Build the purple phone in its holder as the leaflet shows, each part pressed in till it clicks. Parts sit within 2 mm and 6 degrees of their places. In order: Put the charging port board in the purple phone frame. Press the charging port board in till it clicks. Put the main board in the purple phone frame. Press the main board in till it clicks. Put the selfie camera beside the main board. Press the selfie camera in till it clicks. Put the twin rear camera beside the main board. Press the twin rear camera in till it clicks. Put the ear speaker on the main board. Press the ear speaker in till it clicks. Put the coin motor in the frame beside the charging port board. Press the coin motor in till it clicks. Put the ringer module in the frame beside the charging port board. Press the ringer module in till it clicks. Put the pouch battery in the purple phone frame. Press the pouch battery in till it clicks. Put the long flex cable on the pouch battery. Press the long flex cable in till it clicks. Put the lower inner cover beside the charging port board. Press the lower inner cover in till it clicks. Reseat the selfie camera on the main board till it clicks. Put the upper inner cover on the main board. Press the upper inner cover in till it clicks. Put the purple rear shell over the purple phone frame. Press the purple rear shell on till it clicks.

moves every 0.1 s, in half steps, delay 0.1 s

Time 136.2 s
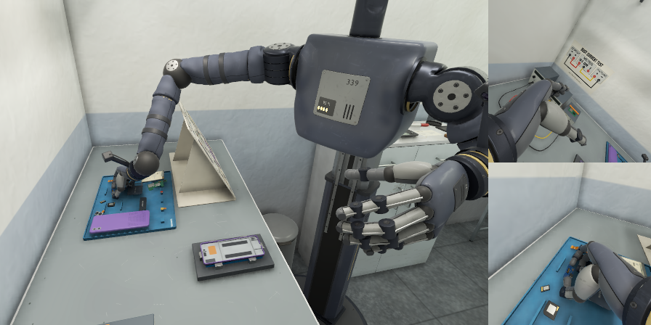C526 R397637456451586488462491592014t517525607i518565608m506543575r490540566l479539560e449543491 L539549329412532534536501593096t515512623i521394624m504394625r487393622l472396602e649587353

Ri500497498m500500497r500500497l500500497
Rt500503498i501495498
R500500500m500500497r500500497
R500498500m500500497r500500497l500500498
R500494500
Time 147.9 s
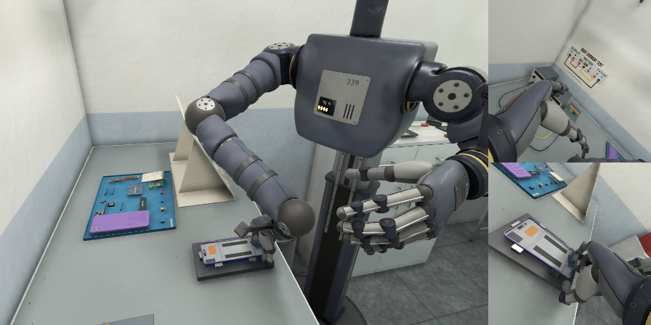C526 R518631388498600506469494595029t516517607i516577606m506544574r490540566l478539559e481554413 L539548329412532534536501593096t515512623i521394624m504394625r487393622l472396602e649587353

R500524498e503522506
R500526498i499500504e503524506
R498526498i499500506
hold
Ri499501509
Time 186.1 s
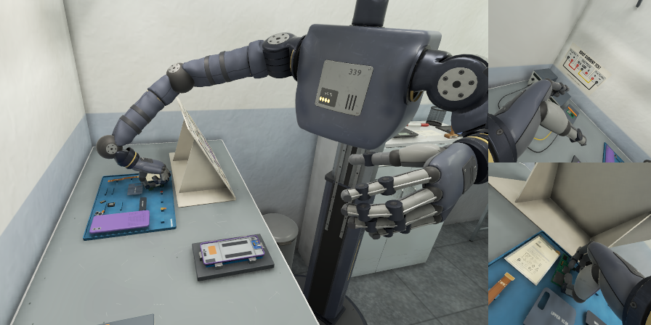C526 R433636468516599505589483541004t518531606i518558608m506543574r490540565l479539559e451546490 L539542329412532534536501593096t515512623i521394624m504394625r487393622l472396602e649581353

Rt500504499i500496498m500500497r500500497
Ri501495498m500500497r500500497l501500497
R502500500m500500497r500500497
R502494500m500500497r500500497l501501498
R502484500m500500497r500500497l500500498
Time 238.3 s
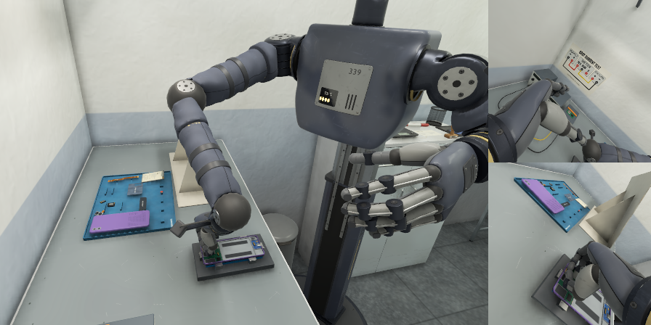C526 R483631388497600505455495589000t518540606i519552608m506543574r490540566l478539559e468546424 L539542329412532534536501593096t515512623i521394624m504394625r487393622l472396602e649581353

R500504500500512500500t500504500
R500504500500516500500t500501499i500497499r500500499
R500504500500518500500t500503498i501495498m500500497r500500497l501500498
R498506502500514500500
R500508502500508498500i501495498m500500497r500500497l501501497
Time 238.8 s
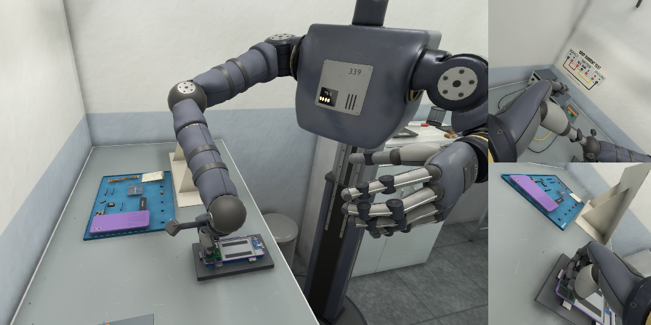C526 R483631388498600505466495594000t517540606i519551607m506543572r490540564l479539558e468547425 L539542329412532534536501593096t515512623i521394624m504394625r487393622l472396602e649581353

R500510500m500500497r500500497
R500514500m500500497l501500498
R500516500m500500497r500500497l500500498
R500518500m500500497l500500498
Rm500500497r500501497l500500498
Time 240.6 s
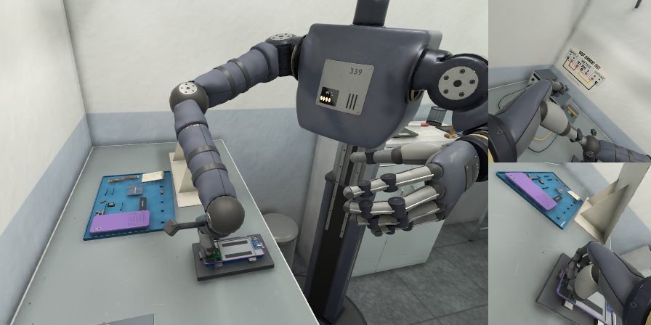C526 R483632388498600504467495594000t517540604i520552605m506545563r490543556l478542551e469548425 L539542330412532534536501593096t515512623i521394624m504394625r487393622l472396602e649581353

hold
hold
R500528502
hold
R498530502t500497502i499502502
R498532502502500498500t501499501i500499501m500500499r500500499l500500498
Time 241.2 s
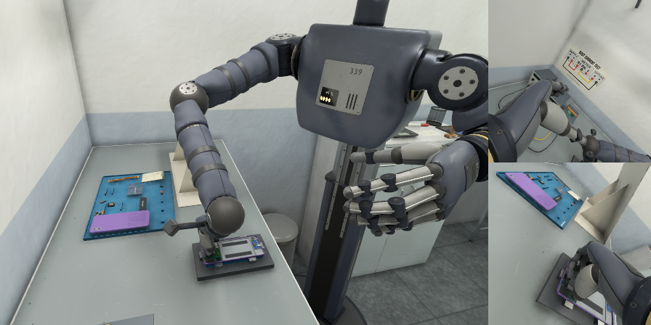C526 R483632388498600504467495594000t517541603i519553605m506543574r490541566l479539560e469548424 L539542330412532534536501593096t515512623i521394624m504394625r487393622l472396602e649581353

R498534502t501500501i500498501m500500497r500500497l501500497
R498532502
Rm500500497r500500497l501501497
Rm500500497r500500497
Rm500500497l500500498
Rm500500497r500500497l500500498
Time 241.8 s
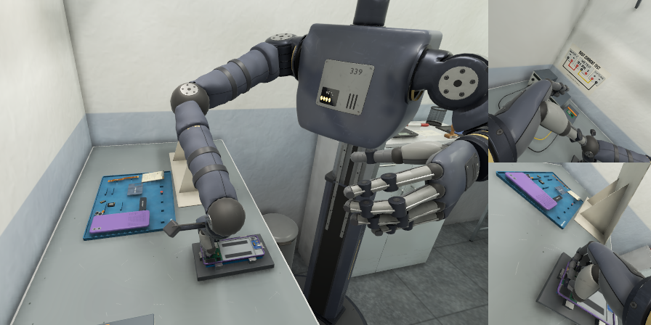C526 R483632388497600504467495594000t517540601i520553603m506544568r490540561l479540555e469548424 L539542330412532534536501593096t515512623i521394624m504394625r487393622l472396602e649581353

Rm500500497l500500498
R498532502m500500497r500501497l500501498
R498534502m500500497r500501497l500501498
R498536502m500500497l500501498
R498538502m500501498r500501498l500501498
hold
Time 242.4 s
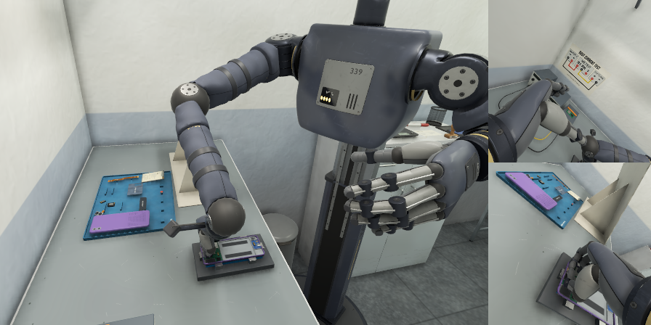C526 R483632388497600504467495594000t517540601i520553603m506544563r490542557l478541551e469548424 L540542330412532534536501593096t515512623i521394624m504394625r487393622l472396602e649581353

R498540502m500501499r500501499l500501499
Rr500501499
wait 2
R498532502
R498522502
R498508502
R498496502
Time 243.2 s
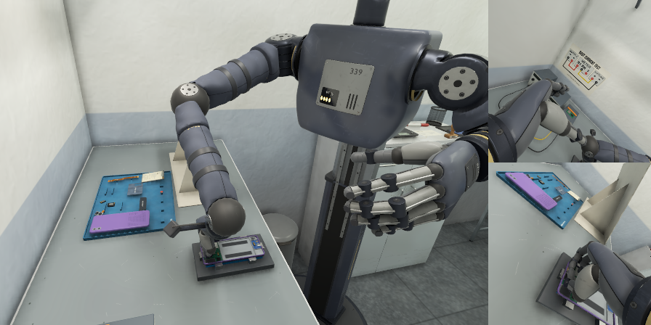C526 R483632388497600505467495594000t517540602i520552604m506545562r490543556l478542551e469548424 L539542329412532534536501593096t515512623i521394624m504394625r487393622l472396602e649581353

R498488502
R500486500t501502500
R502488500i500498499
Rt500503499
hold
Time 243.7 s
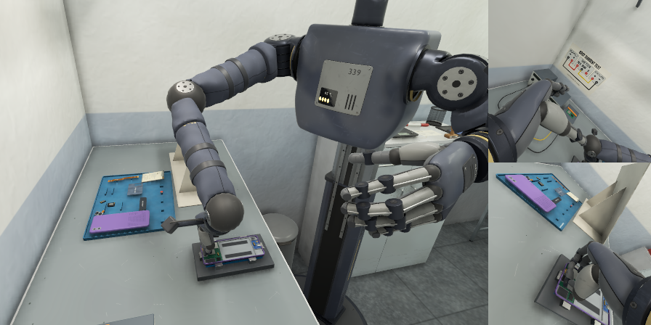C526 R483629388498600505467495594000t518540605i519552606m506545562r490543556l478542551e468546425 L539542329412532534536501593096t515512623i521394624m504394625r487393622l472396602e649581353

hold
Ri500497499
R500500500i500498499m500500501 L500500500
R504498502t501498500i500502500m500499503r500499502l500499501
R506496503t500493503i499509501m500499507r500498506l501499504
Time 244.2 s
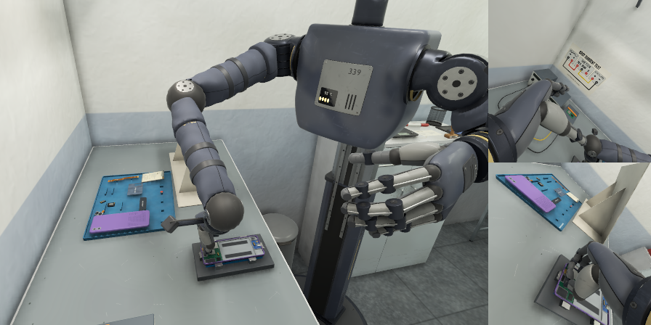C526 R483629388498600505467495594000t517540605i519552607m506545563r490543556l478542551e468546425 L539542329412532534536501593096t515512623i521394624m504394625r487393622l472396602e649581353

R506494503t500490502i498512501m500498508r500498509l501498508
R506494503t500491502m500500508l501498507
R506496503t500495500
R506498501m500500502r500500502
Rm500500502l500500501
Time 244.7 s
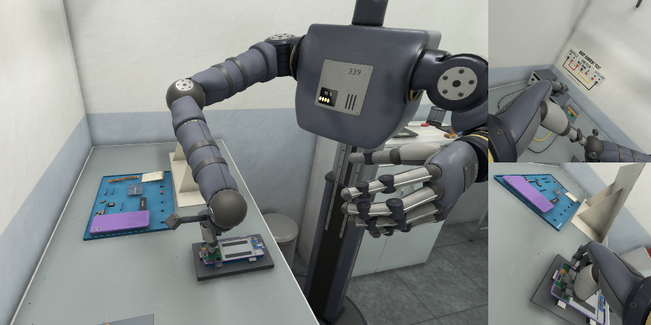C526 R485628389498600505467495594009t518530607i518564608m506544573r490540565l479539559e467546425 L539542329412532534536501593096t515512623i521394624m504394625r487393622l472396602e649581353

hold
hold
R498502500498500500500t500505500i501495500
R496506500
R492508499496500498500i501495500
R492510499494500497500i500495500
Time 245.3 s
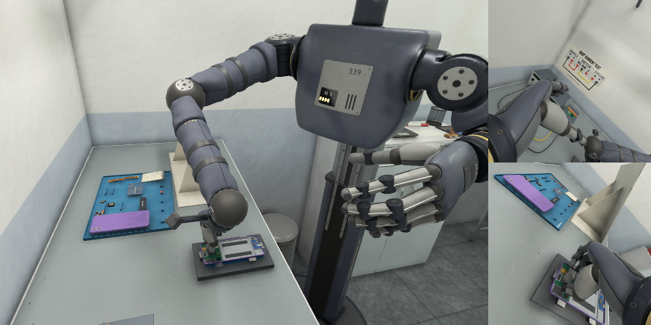C526 R485628388498600504467496594003t518534607i518560608m506543574r490540566l478539559e467546426 L539542329412532534536501593096t515512623i521394624m504394625r487393622l472396602e649581353

R492508499494500497500i500495500
R494508499t500501500i500495500
R498506500498500500500t500502500i501495500
R500506500t500503500i501495500
R500506502t500503500
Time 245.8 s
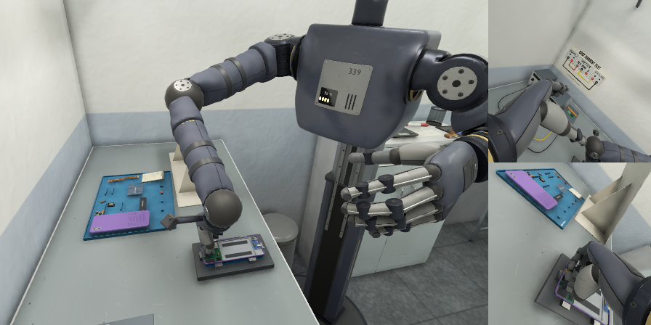C526 R483631388500600500467500595000t518537607i519553608m507543574r490540566l478539559e466546427 L539542329412532534536501593096t515512623i521394624m504394625r487393622l472396602e649581353

R500506500500502500500t500503500
R500504500500510500500t500501499i500499499m500500499
R500504500500518500500t500504497i500497498m500500497r500500498l501500498
R500504500500522500500i501496498r500500497
R500502500500520500500t501505497i501496498m500500497l501500497
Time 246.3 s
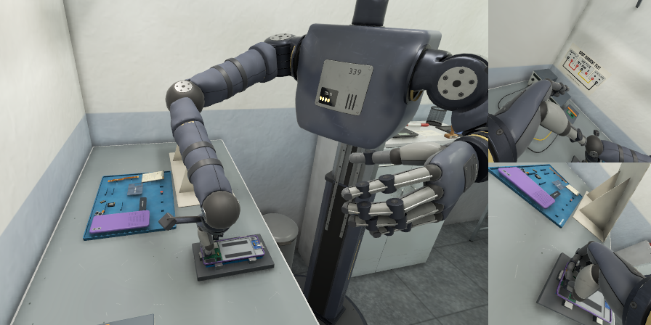C526 R483631388500600500476500597000t517537606i519550607m507543573r490540565l479539559e467548427 L539542329412532534536501593096t515512623i521394624m504394625r487393622l472396602e649581353

R500500502500512500500m500500497r500500497
R500498502t501505498i500497499m500500497r500500497l501500498
Rm500500497l500500498
Rt501505498m500500497r500500497l500500498
Rt501506497i501496498m500500497l500500498
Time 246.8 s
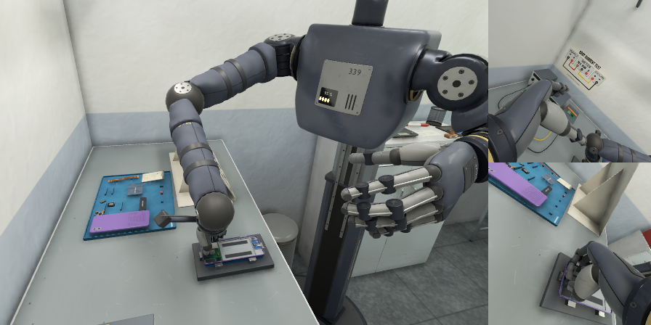C526 R483631388500600500483500599000t517538606i520549607m507544568r490540561l479539555e466548427 L539542329412532534536501593096t515512623i521394624m504394625r487393622l472396602e649581353

Rm500500497r500501497l500501498
Rr500500498l500500498
R502498502t500502498i499500499m500500501r500500501l500500501
R504496502t500496500i498508500m500500506r500498503l500500503
R506496503t500492500i497514501m500500509r500500506l500499504
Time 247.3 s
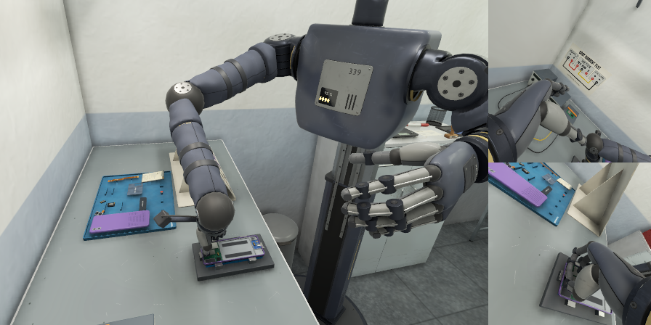C526 R484631388500600500483500599000t517538606i521549607m507543566r490540559l479540553e466548427 L539542329412532534536501593096t515512623i521394624m504394625r487393622l472396602e649581353

R508494501t500492501i498514501m500500506
R508494501i498509501m500500504r500501504l500500502
R506496501t500498500r500500502l500500502
Rr500500502
Rl501500502
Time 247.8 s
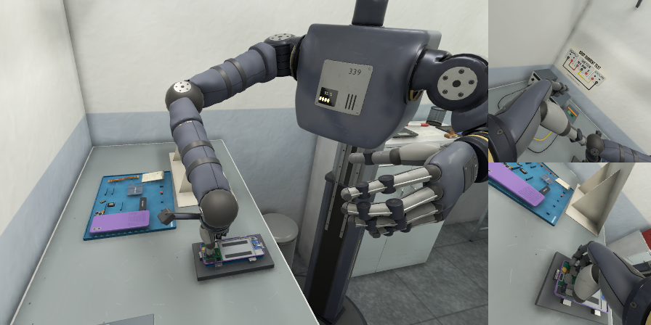C526 R485630388500600500483500599009t517530606i518564608m507543574r491540566l479539559e466547427 L539542329412532534536501593096t515512623i521394624m504394625r487393622l472396602e649581353

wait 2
R498500500t500505500i500495500
R496500500
R494502499i501495500
R492502499i501495500
R492502499t500501500i501495500
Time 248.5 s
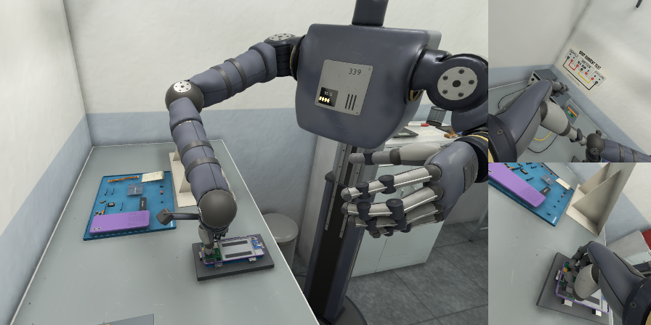C526 R484630388500600500483500599001t517535606i518559608m507543574r491540566l479539559e466547428 L539542329412532534536501593096t515512623i521394624m504394625r487393622l472396602e649581353

R494502499t500501500i500495500
R498504500t500502500i500495500
R500506502t500503500i500496500
R502506500t500503500
R500504500t500503500
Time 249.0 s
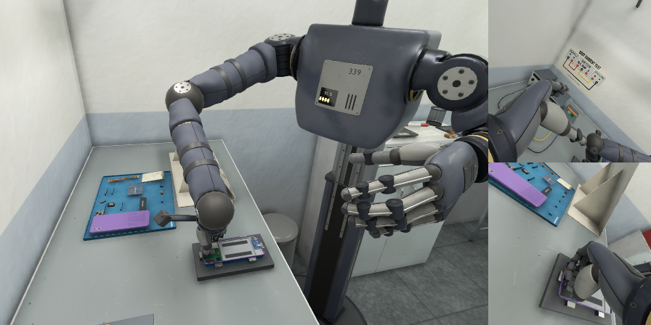C526 R483631388500600500483500599000t517538606i519552608m507543574r491540566l479539559e466548428 L539542329412532534536501593096t515512623i521394624m504394625r487393622l472396602e649581353

R500504500500490498500t500504500
R500504500500480498500t500504500
R500506500500484500500t500504500
R500510502t501501499i501497499m499500499
R500514502t501503497i501495497m500500497r500500497l500500498
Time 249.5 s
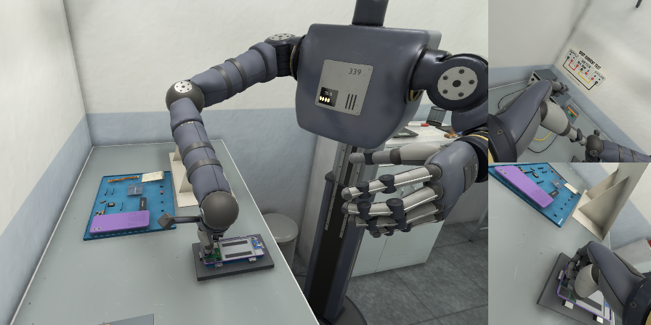C526 R483631388500600500474500597000t517540606i519552608m507543574r491540566l479539559e466547427 L539542329412532534536501593096t515512623i521394624m504394625r487393622l472396602e649581353

R500520502
R500520500m500500497l501500497 L498500500
R500520500m500500497r500500497l501500497
Rm500500497
Rm500500497r499500497l500500498
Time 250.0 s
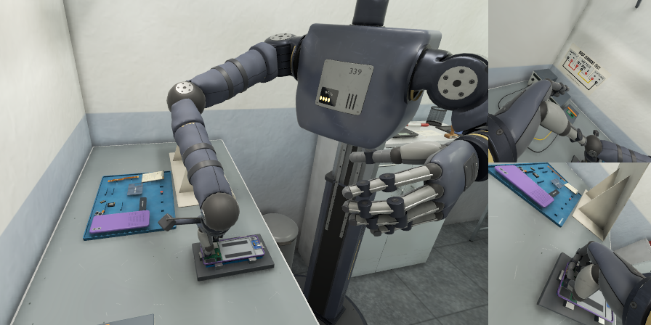C526 R483632388499600500474499597000t517540604i520551605m507543569r491540561l480539555e467548427 L539542330412532534536501593096t515512623i521394624m504394625r487393622l472396602e649581353

Rm500500497r499500497l500500498
Rm500500497l500500498
R500514500t501504500
R494490503500498498500t500499501i499502501m500500501r500500501l500500501
R483462509500494500500t500490503i498513503m500500505r500500502l501499502
R452446522500484500500t499484502i497520501r500501505l500500505
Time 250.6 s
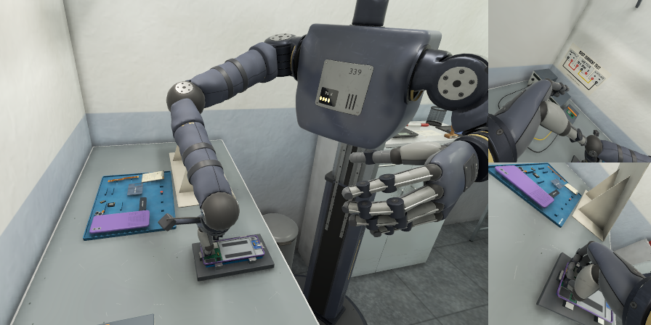C526 R482630388500600501473499596000t517539605i519552606m507543567r490539559l479539554e465545428 L539542329412532534536501593096t515512623i521394624m504394625r487393622l472396602e649581353

R422452540500472500500t500485502i498518501r500500505l500500504
R401472550500460500500t500490501m499500504r500501503
R391490553500452500500t500496499r500500502l500500502
R387498553500446500500r500500502
R389500553500442500500
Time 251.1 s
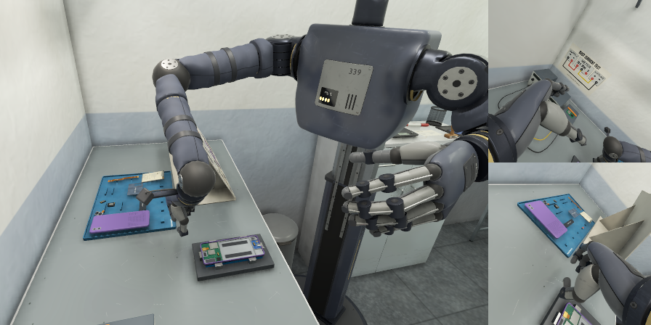C526 R458622400500600500442500581020t517522607i517572608m506543573r490540565l478539559e452534446 L539542329412532534536501593096t515512623i521394624m504394625r487393622l472396602e649581353

R389500555500438500500
R389500555500436500500
R389500553500436500500e483482609
R389502553500438502500e491488608
R389504553500442502500e499496602
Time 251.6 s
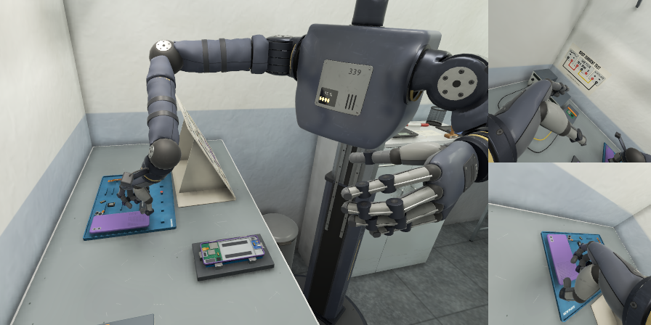C526 R425622416500600500405500530020t517522606i517572608m506543574r490540566l478539559e447527474 L539542329412532534536501593096t515512623i521394624m504394625r487393622l472396602e649581352

R389508551500448500500e506504595
R395520551500456500500
R406532544498466502500
R436540527498478502500
R469542513500490500500
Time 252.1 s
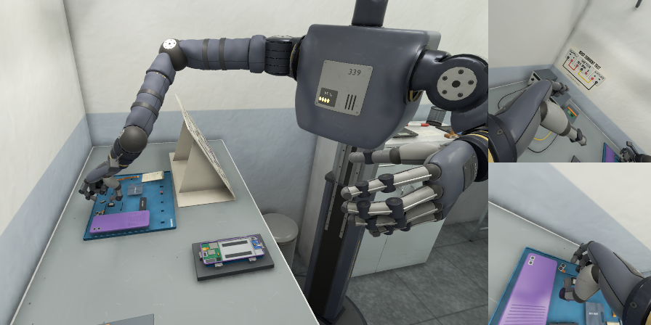C526 R400627428500600500400500494020t517522606i517572608m506543574r490540566l478539559e448530488 L539542329412532534536501593096t515512623i521394624m504394625r487393622l472396602e649581353

R490526503500496500500
hold
hold
hold
R501508494
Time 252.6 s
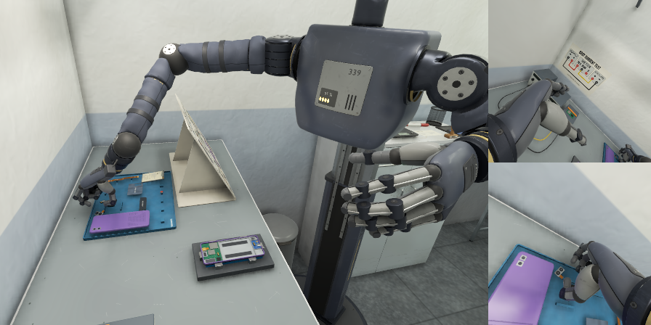C526 R398632429500600501400500491020t517522606i517572608m506543574r490540566l478539559e448531487 L539542329412532534536501593096t515512623i521394624m504394625r487393622l472396602e649581353

R503516488
R503522486
R501522490
R501518494
R500512498498500502500
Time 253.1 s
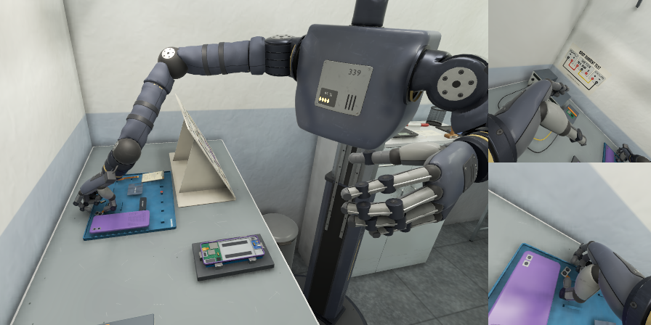C526 R398636426500600501400501491020t517522606i517572608m506543574r490540566l478539559e448535483 L539542329412532534536501593096t515512623i521394624m504394625r487393622l472396602e649581353

hold
hold
hold
Rt500504500i500497501
Rt500505500i500496501
hold
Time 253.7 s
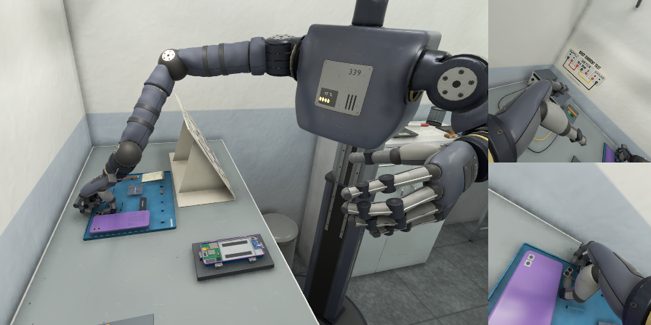C526 R398637426499600499400499491018t517524606i517570607m506543574r490540566l478539559e448535483 L539542329412532534536501593096t515512623i521394624m504394625r487393622l472396602e649581353

Ri500495500
Ri500495500
Rt500501500
Rt501502500i501496500
Rt501503500i501496501
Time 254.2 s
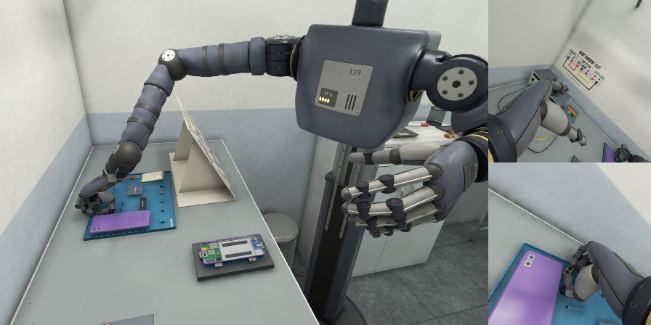C526 R398637426499600499400499491011t517528606i518565607m506543574r490540566l478539559e448535483 L539542329412532534536501593096t515512623i521394624m504394625r487393622l472396602e649581353

Rt500503500i500496501
Rt500501500i499500500
Rt500502499i500498499m500500499r500501499l501500499
Rm501500497r500500497l501500497
Rt500503499i500496499
